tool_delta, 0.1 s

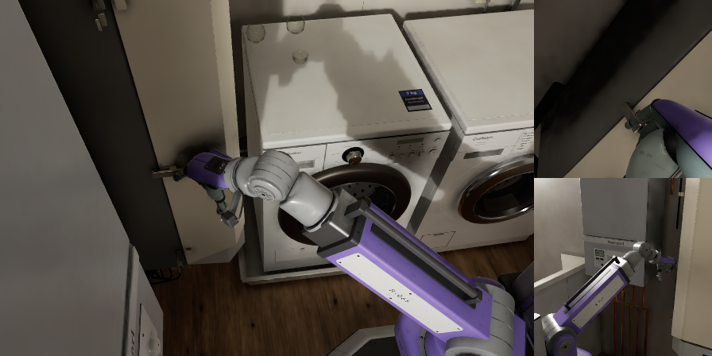R -140 729 541, -27 95 18, -80 -32 51, 63, tips 15 -10 122, 17 99 120, 7 36 87, -9 31 78, -19 32 71. Camera 1850, 0 78 62, 100 0 0

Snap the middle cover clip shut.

R499500500500500499503t500500500i498506497m500500501r500500500l501500500
